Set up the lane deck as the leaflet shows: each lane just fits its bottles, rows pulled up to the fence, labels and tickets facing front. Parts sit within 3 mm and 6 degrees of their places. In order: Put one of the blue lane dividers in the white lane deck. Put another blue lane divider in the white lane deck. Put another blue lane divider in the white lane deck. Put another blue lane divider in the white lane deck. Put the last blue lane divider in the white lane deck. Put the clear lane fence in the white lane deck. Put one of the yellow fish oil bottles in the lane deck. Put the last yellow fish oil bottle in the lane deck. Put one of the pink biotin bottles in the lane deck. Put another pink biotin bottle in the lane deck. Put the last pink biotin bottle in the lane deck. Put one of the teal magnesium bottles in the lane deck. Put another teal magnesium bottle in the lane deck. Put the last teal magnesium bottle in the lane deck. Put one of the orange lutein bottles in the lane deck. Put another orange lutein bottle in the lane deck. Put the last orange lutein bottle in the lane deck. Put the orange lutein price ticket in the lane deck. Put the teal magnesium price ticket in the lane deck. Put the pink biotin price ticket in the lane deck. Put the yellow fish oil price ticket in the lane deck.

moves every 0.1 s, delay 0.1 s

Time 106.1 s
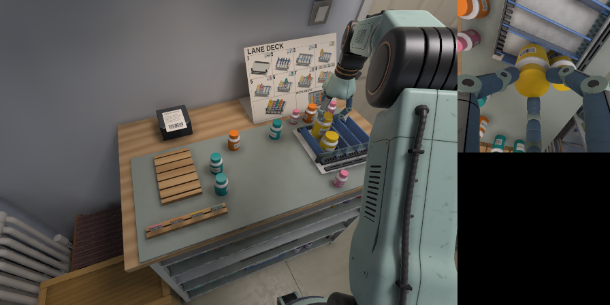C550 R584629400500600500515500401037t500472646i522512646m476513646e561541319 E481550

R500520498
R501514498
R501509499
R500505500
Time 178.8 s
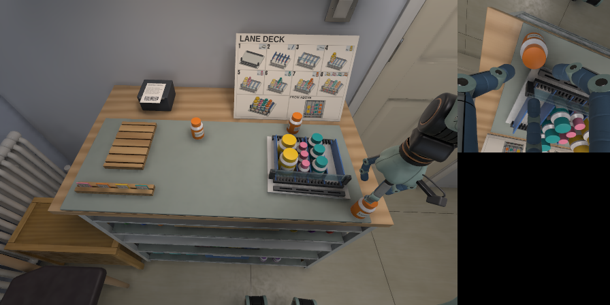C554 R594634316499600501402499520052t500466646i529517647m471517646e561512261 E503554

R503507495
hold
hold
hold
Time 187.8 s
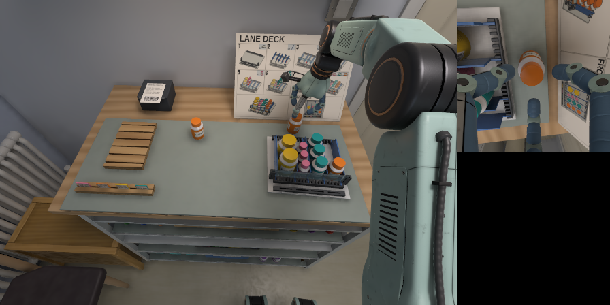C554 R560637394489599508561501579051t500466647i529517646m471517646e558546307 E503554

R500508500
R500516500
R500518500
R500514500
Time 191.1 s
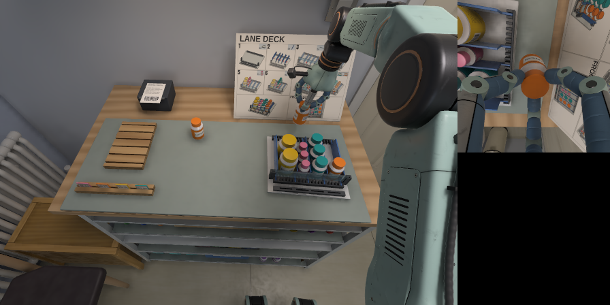C554 R562627390487599505540500592028t500480646i520512646m481512646e559542304 E503554

R513482478499464499500
R514485477500463500500
R515488476500463500500
R516491475499464499500
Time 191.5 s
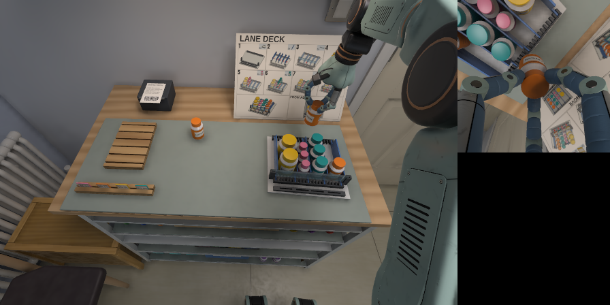C554 R568619380487599498485500599028t500480646i520512646m481512646e561536298 E503554

R516492474500463499500
R516494473500462499500
R516497473500463499500
R517501472500464499500
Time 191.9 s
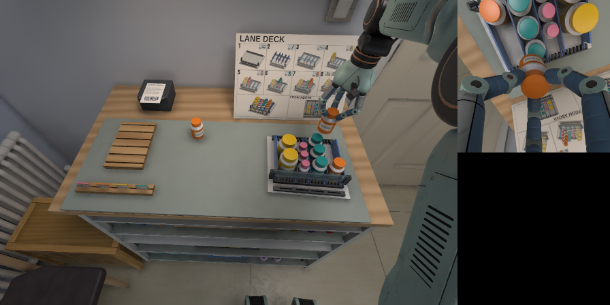C554 R575616368491599493435500576028t500480646i520512646m481512646e562530292 E503554

R517506472500466499500
R514516477500476499500
R510524483500486500500
R506524492500494500500
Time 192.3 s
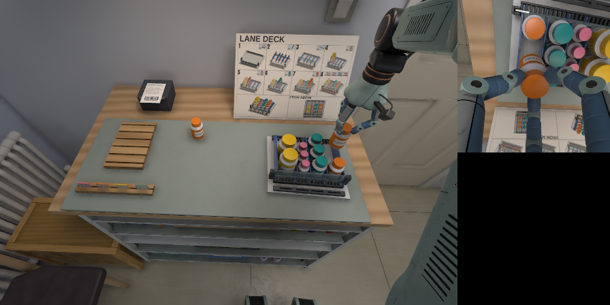C554 R582621357496599491410500543028t500480646i520512646m481512646e563526285 E503554

R502519498
R500510500
hold
hold
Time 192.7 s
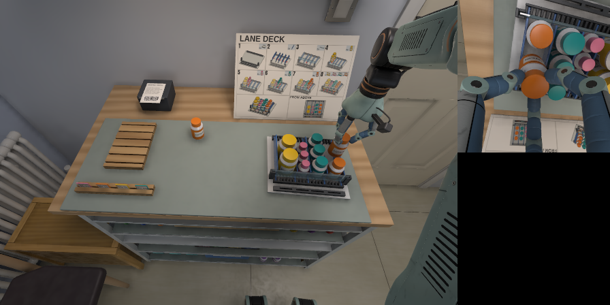C554 R583628356496599490408500540028t500480646i520512646m481512646e564527286 E503554

hold
R499503499499500501500
R498506498498500503500
R499510498
R500513499499500501500
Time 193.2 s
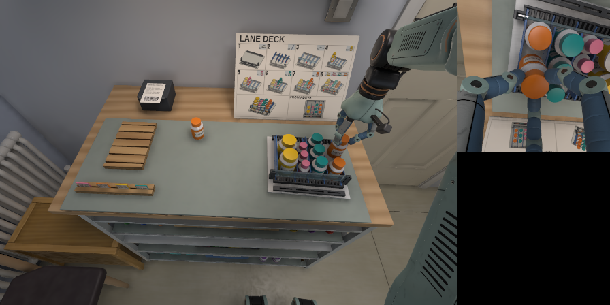C554 R583629355494599489408499540028t500480646i520512646m481512646e564527287 E503554

R499518499
R499522498
R500520498
R500514498
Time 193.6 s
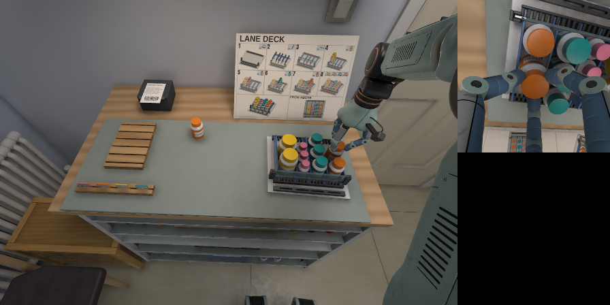C554 R582637354493599488408499540028t500480646i520512646m481512646e565530290 E503554

R500509499
R500506500
hold
hold
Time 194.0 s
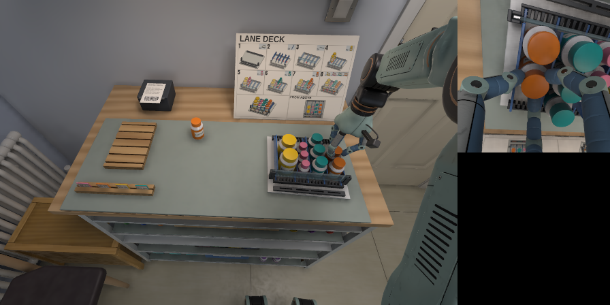C554 R582642354493599488408499540028t500480646i520512646m481512646e565531292 E503554

R500501500t500509496i489493495m510493495
Rt500503499i496498499m504498499
Rt500499500i501501500m499500500
Rt500497500i503502500m497502500
Rt500495500i504502500m496502500
Rt500491500i507504500m493504500
Rt500493500i504502500m496502500
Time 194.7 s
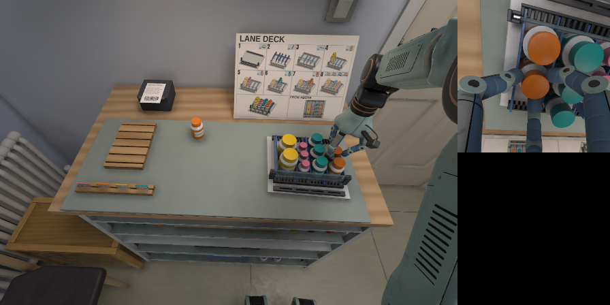C554 R582642354493599488408499540034t500476646i522513646m478513646e565531292 E503554

hold
Rt500499500
hold
hold
R500493500
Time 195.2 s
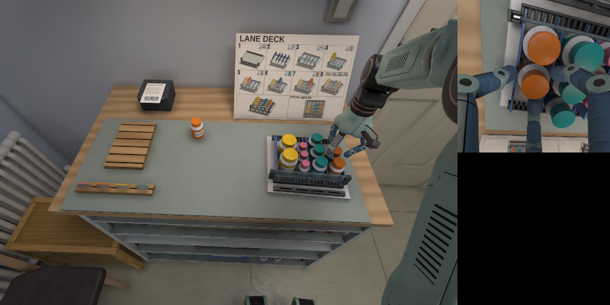C554 R582642354493599488408499540045t500469647i526515646m474515646e565531292 E503554

R500483500
R500470500
R500463500
R500474499
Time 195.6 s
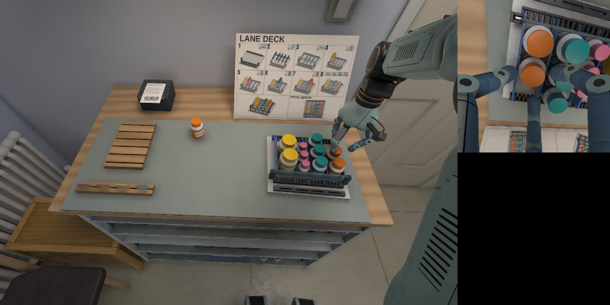C554 R582632354493599488408499540045t500469647i526515646m474515646e565529289 E503554

hold
hold
hold
hold
